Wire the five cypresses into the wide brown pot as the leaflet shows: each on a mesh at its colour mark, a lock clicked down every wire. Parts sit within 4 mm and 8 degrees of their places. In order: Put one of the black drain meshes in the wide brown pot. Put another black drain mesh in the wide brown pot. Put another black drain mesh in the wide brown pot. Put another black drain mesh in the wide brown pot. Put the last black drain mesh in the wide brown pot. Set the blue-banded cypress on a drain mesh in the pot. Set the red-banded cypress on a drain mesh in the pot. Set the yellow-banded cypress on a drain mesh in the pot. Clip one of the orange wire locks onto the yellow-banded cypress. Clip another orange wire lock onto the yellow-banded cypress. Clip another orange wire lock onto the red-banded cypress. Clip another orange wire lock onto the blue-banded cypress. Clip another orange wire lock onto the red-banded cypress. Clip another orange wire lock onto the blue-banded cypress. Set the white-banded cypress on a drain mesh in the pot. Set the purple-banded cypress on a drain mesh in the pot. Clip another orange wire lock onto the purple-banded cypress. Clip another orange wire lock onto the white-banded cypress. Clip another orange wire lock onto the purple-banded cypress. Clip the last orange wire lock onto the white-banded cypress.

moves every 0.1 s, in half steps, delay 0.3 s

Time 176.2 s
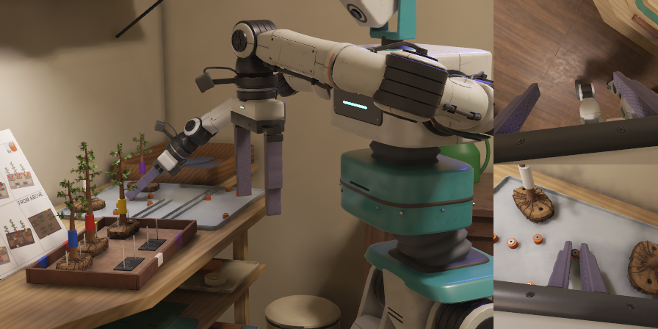C512 R416636806426567506508500600015e527553778 L505587580500600500466500594128e556534527

R518476408498464501500
R517484406497464499500
R517486406499464498500
R515486407500464500500
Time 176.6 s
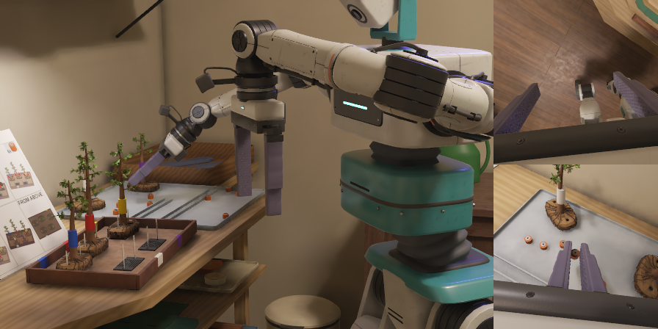C512 R420625794426567495493499600015e537550781 L505587580500600500466500594128e556534527

R516486409498464501500
R518488408500462500500
R518488408500462500500
R518486408500464500500
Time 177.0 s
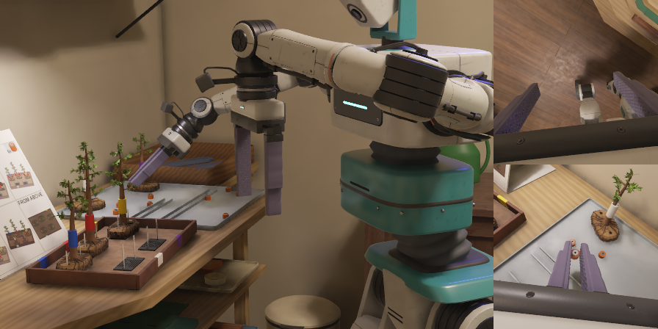C512 R424622773430567475466500594015e541550782 L505587580500600500466500594128e556534527

R518486408498464501500
R516490409497464499500
R511496409499466498500
R499506411500472500500
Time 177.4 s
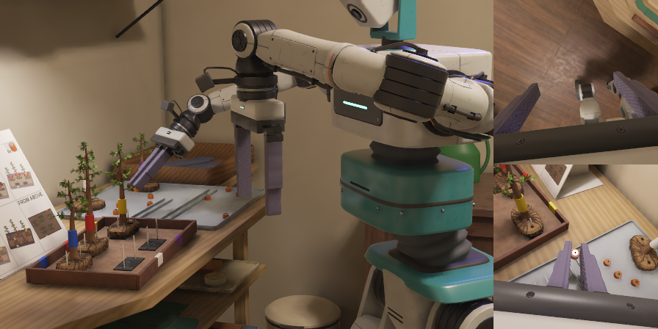C512 R428619753440567457441499581015e540550782 L505587580500600500466500594128e556534527

R487516419500482500500
R480520440500492500500
R482516464
R488506486
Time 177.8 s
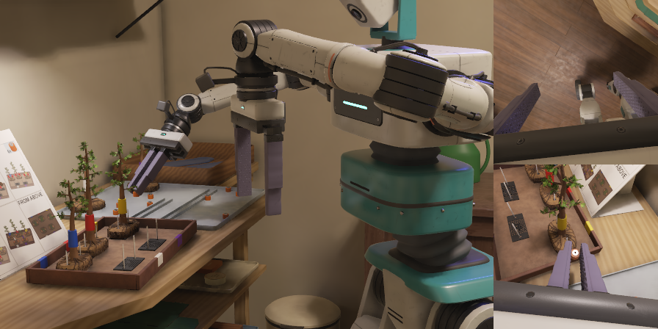C512 R430618732453567443423500564015e533551780 L505587580500600500466500594128e556534527

R495502496
hold
hold
R501504502
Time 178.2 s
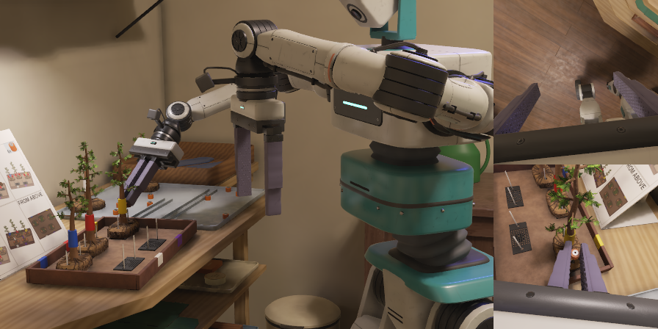C512 R426621723455567441421500561015e526552778 L505587580500600500466500594128e556534527

R502508504
R501516502
R500524500
R501534502
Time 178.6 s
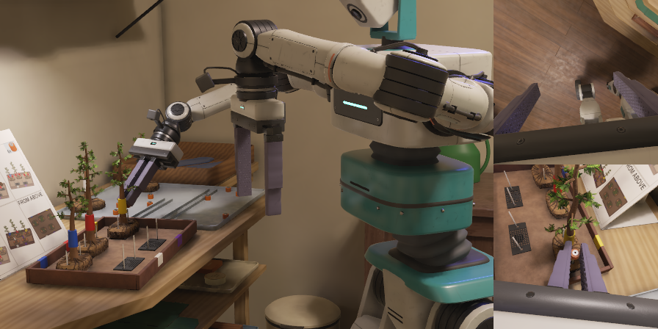C512 R426622723455567441421500561015e526552778 L505587580500600500466500594128e556534527

R499538503
R501536502
R502532504
R503542505
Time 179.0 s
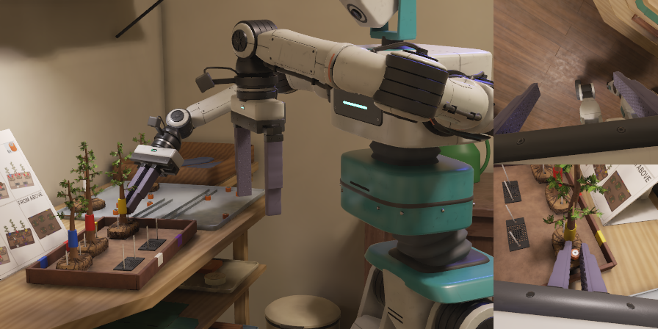C512 R426627723454566440421500561015e525553777 L505587580500600500466500594128e556534527

R504552507
R504552507
R504552507
R504546507
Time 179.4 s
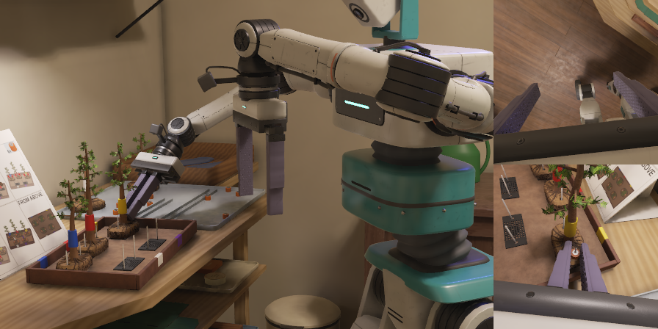C512 R426630723453564440421499561015e523553777 L506587580500600500466500594128e556533527

R503536505
R503522505
R502506504
R499500503
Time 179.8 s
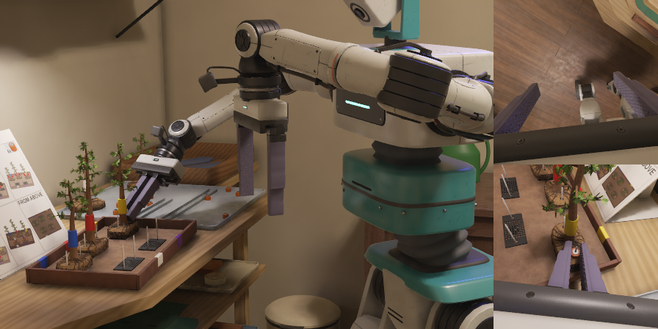C512 R426631723453563439421500561014e523554776 L506587580499600500466500594128e556534527

R499494503
hold
hold
hold
